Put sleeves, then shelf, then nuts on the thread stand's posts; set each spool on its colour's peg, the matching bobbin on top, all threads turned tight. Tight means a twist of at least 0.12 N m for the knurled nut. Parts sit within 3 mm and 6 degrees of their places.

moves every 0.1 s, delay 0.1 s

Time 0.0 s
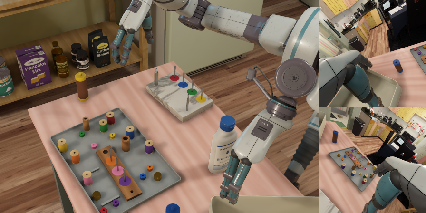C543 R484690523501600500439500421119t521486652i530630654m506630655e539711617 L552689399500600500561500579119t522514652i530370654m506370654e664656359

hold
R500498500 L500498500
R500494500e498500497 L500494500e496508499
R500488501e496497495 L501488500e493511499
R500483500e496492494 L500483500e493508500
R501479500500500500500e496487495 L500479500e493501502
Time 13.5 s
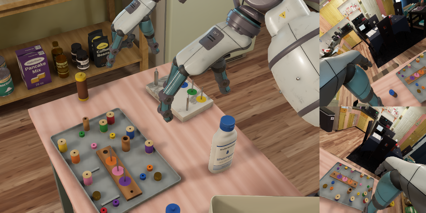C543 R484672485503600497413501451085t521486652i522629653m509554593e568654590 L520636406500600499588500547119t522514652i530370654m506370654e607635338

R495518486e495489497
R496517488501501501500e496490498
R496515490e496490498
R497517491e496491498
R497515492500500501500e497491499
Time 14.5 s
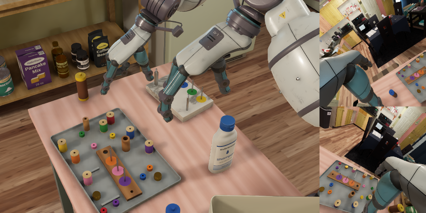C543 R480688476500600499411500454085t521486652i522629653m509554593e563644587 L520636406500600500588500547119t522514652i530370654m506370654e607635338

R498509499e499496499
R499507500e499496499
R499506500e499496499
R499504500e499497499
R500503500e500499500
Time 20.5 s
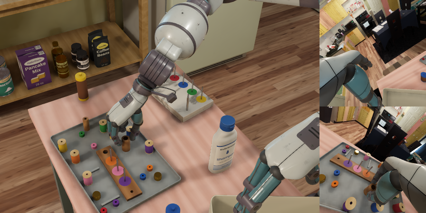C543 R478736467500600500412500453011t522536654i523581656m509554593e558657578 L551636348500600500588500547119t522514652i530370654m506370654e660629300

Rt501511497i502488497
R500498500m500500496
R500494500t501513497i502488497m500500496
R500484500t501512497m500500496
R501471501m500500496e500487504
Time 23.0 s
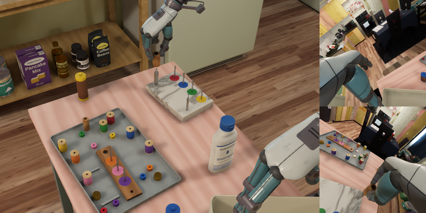C543 R500708541500600499412500453009t522537653i524579656m509555579e612621619 L550637348500600500588500547119t522514652i530370654m506370654e660629300

hold
hold
hold
R500503500
R501505500
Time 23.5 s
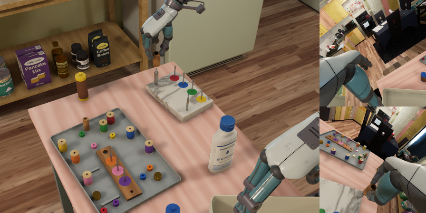C543 R500708541500600500411500454009t522537653i524579656m509555579e612621619 L551636348500600500588500547119t522514652i530370654m506370654e660629300

R502506500
R501506500
R501506500
R500507500
R500514500499499501500
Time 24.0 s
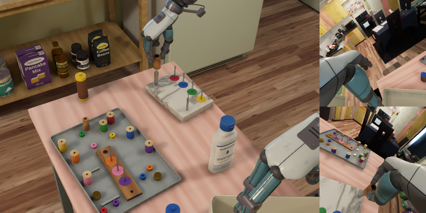C543 R501712541500600500411500454009t522537653i524579656m509555579e612621619 L551636348500600500588500547119t522514652i530370654m506370654e660629300

R500521500
R500526500499500501500
R500527500
R501528500
R500526500500500501500
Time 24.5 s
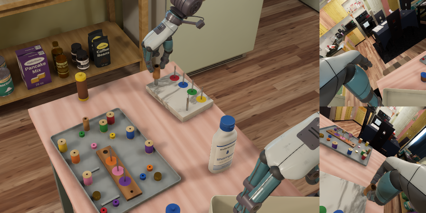C543 R501724541499600499411498453009t522537653i524579656m509555579e608623618 L550636348500600500588500547119t522514652i530370654m506370654e660629300

R500519500
R500511500
hold
hold
hold
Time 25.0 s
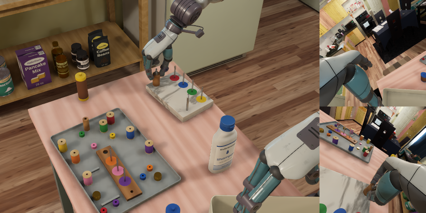C543 R501730541498600499411498454009t522537653i524579656m509555579e606624617 L551636348500600500588500547119t522514652i530370654m506370654e660629300

Rt501506499i501494498
Rt501500500i500499500
Rt500499500i500501500
hold
Rt500499500i500501500
hold
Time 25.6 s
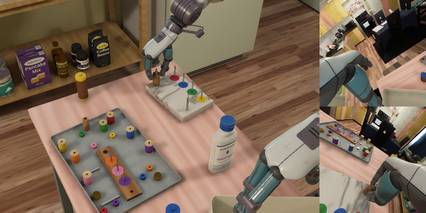C543 R501730541498600499411498454013t522535653i524581656m509555579e606624617 L551636348500600500588500547119t522514652i530370654m506370654e660629300

Rt500495500i499505500m500500501
Ri499505499m500499507
Rt499497500i499503499m500500507
Rm500500507
R500496500t499501500m500500507
R500489500m500499506
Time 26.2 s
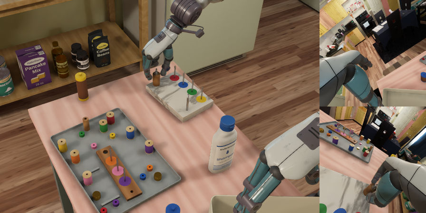C543 R501730541498600499411498454019t522531653i523585655m509555586e606624617 L551636348500600500588500547119t522514652i530370654m506370654e660629300

R498478498
R495465495m500500502e508498503
R486465487
R473478476
R463494467500500499500
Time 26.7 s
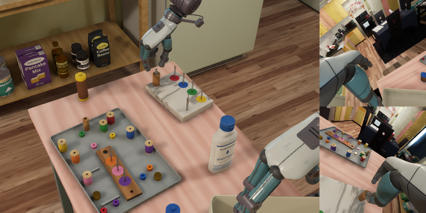C543 R497716537498600499412497453018t521531653i523585655m509554592e605625616 L551636348500600500588500547119t522514652i530370654m506370654e660629300

R458503464
R458506464
R460506465i500499500
R462505465
R462505465500500500500
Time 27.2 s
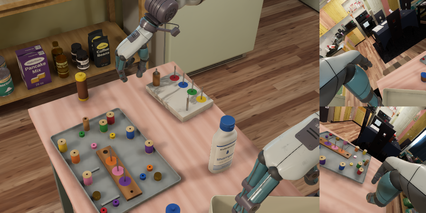C543 R478717520499600499412499453018t521532653i523585655m509554592e587636607 L550637348501600500588500547119t522514652i530370654m506370654e660629300

R460506465e459518467
R459507465
R459506464501500501500
R461508465
R462509467
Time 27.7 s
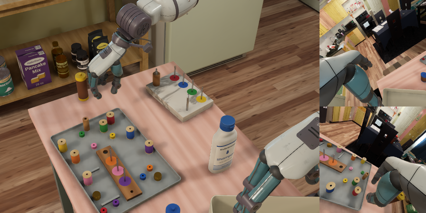C543 R456721500501600499412500453017t521532653i523584655m509554592e563648586 L550637348500600500588500547119t522514652i530370654m506370654e660629300

R465514470
R475518478
R487520489501500501500
R496515499
hold
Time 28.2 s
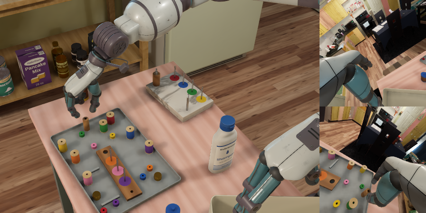C543 R443728488501600500412500453017t521532653i523584655m509554592e554654573 L550637348500600500588500547119t522514652i530370654m506370654e660629300

R501501501
hold
hold
hold
R500504500t500501500i500499500
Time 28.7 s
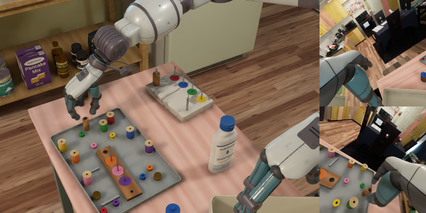C543 R443729488500600500412500453017t521532653i523584655m509554592e554654573 L551636348500600500588500547119t522514652i530370654m506370654e660629300

R501508500
R501513500
R500515500e499502497
R499513500
R499507500
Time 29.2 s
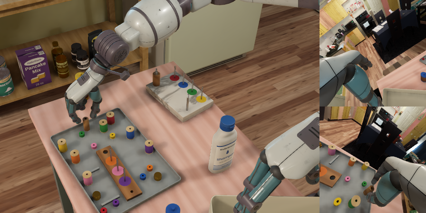C543 R443735488500600500412500453016t521532653i523584655m509554592e554656572 L551636348500600500588500547119t522514652i530370654m506370654e660628300

R501504500
hold
hold
hold
Rt500502500i500498500
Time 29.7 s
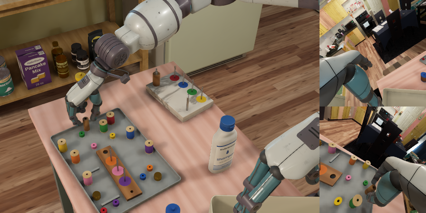C543 R443736488500600500412500453016t521532653i523584655m509554592e554656572 L551636348500600500588500547119t522514652i530370654m506370654e660628300

Rt500505500i501495500
Rt500509500i501492500
Rt500505500i501495500
Rt500505500i500495500
Rt500501500i500499500
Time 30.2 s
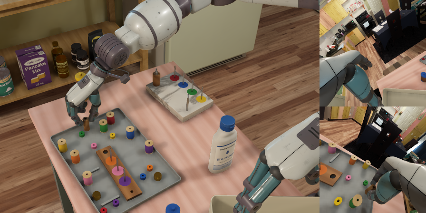C543 R443736488500600500412500453006t521539654i524577655m509554592e554656572 L551636348500600500588500547119t522514652i530370654m506370654e660628300

Rt500505499i500495499m500500499
Rt501509497i502491497m500500496
Rt501510497i502490497
R500495500m500500496
R501487500t501511497i501490497m500500496
